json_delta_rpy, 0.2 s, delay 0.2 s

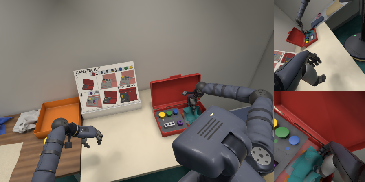R 592 -389 64, -29 5 -96, 94 -19 -29, 39, tips 15 20 124, 21 74 125, 4 73 125, -13 73 121, -27 74 109. L 524 304 173, 0 0 -100, 2 100 0, 41, tips 15 -19 124, 21 -75 125, 4 -75 125, -13 -74 122, -27 -77 110. Base. Camera -77 249 977, 72 -26 -64, -39 -92 -7

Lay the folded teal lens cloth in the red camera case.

{"right": {"position": {"x": 0.3, "y": 0.2, "z": 5.9}}, "left": {"grip": 0.43}}
